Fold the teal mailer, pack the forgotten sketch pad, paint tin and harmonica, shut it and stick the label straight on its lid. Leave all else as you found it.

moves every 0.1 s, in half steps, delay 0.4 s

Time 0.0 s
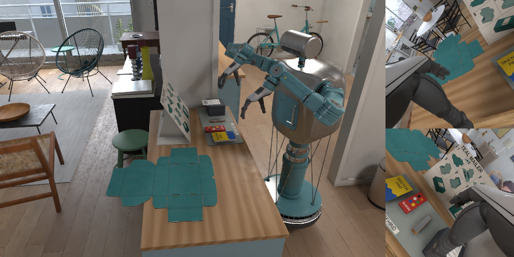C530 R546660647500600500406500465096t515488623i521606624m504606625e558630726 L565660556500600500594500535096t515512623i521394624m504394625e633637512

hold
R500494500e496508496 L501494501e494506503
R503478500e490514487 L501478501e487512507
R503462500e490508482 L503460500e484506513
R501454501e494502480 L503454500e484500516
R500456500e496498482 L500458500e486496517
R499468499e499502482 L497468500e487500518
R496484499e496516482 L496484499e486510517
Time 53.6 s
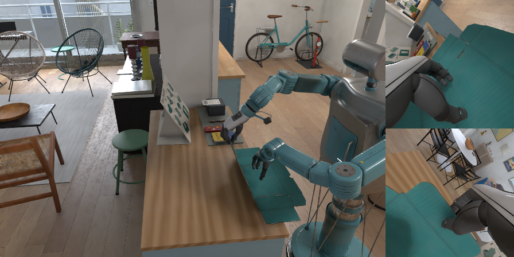C530 R531661497496598517402499479000t514543624i521554625m502554626e597620556 L566709505486599497510499401062t515492624i521415625m504415625e614654425

R489504503i497473484m501481488
R493504501
hold
hold
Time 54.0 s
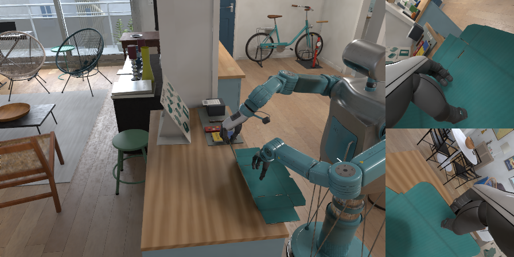C530 R529662498497599517402500481000t515543624i521554625m505554626e597621554 L566709505486599497510499401062t515492624i521415625m504415625e614654425

hold
Rt502520492i498486494m502490495 L500514494500498497500
Rt501500500i500499500m500499500 L500528489500498494500
Rt500499500i501501500m500501500 L500534486
R499500501t500499499i501501499m499501499 L500530489501500496500
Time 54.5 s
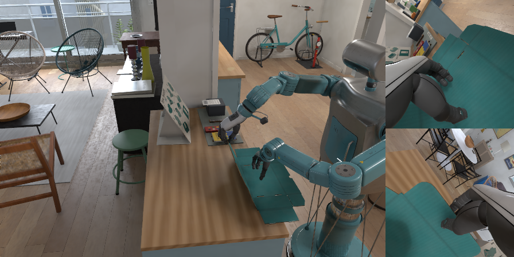C530 R528662498497599517402501481000t515543624i522554625m503554626e598621553 L566709505486599497510499401062t515492624i521415625m504415625e614654425

R497482511492500500500t500498499i500501499m500501499 L500524494
R494460523484500499500t500498500i500502500m500502500 L499516499500500497500
R490450530482502499500t500491500i500508500m500508499 L501514499499500496500
R494454531482500499500t500486500i500513500m501512499 Li500499501
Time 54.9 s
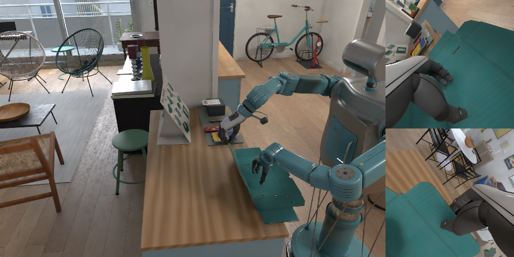C530 R528662498497599517402500481001t515541624i522557625m503556627e598621553 L566715503490599497511499401062t515492624i521415625m504415625e615657424

R520472542483502497500t500483500i499517500m501515499 Li500498501
R549490558483504497500t500483501i499517501m501516500e490488620 L501512499
R566498572482504496500t500482500i500517500m501517500 L500512500
R578498583480504494500t500482500i500517500m500517500 L496512499
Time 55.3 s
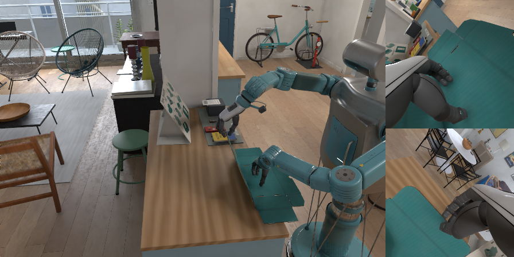C530 R527653503498600504402499481017t515532624i522564625m503563625e595618564 L566716503491600499511500401062t515492624i521416625m504415625e615658425

R588498591477506494500t500482500i500517500m500517500 L489512497
R592500595476506493500t500482500i500517499m500517500 L486514497i500497500
R586506589475506492500t501483498i500512498m500516499e551524633 L486516497
R571526574467506493500e559536622 L490520496
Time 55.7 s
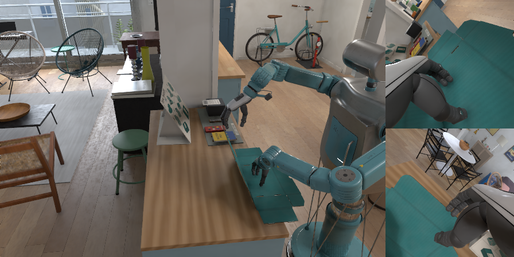C530 R541651517499600491401498484061t515510624i521587626m504585626e595617592 L566716503491600500511500401061t515492624i521416625m504415625e615658425

R554548557459506493500t500495499i500503499m500505500 L494526494
R540570540451508493500 Li498498501
R528584528446508494500
R523590523442508496500 L497526494t501499501
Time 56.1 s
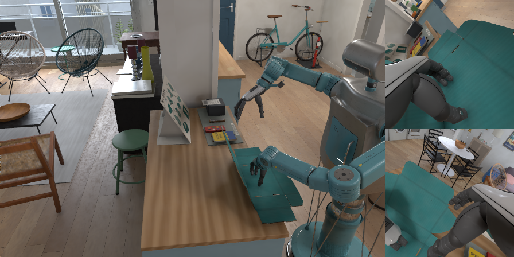C530 R560652535501595470401498489096t515489623i521604624m504605625e606623620 L564716503492600500510501401062t515492624i522415625m504415625e614659426

R521588521443508497500
R523584520446508497500 Li497498500
R523578517449508497500 Li497497500
R524564516462504499500 Lt501499500
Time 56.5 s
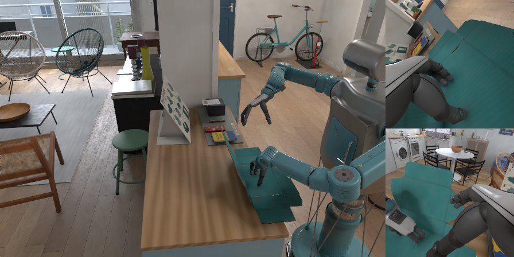C530 R567668540501576435400498496096t515488623i521606624m504606625e622640639 L564716503492600501510502401062t515492624i522415626m504415625e614659426

R525550514475502497500
R525540511480502497500 Lt500498500i500501500m500501500
R524538510482502499500 Lt500494500i500504500m500502500
R525538511483500500500 Lt500490500i500507500m500503500
